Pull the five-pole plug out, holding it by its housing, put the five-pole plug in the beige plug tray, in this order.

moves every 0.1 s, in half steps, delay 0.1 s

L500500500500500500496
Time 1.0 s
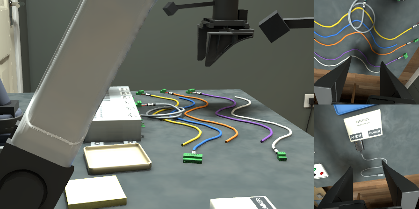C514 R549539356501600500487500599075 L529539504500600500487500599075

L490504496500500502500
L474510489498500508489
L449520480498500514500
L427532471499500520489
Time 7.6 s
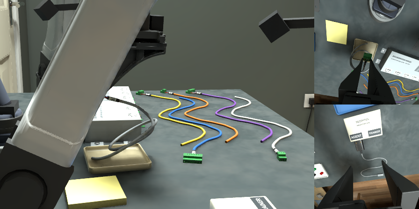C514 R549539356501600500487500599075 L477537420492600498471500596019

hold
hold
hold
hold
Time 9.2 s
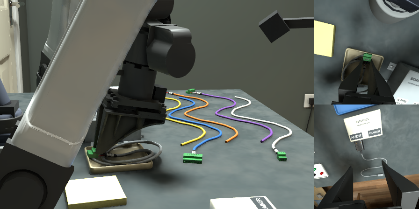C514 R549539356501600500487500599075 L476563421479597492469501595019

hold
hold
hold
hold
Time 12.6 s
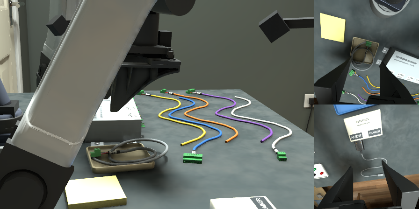C514 R549539356501600500487500599075 L480542422491600497469500595075

hold
hold
hold
hold
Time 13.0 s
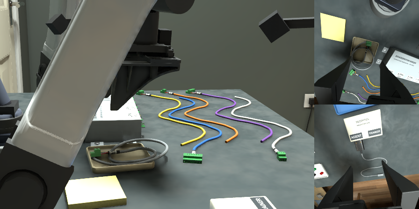C514 R549539356501600500487500599075 L480542422491600497469500595075

hold
hold
hold
hold
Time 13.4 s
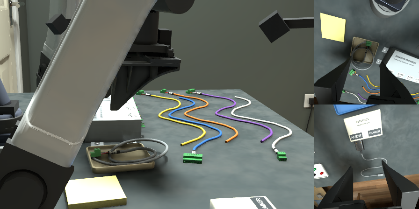C514 R549539356501600500487500599075 L480542422491600497469500595075

done
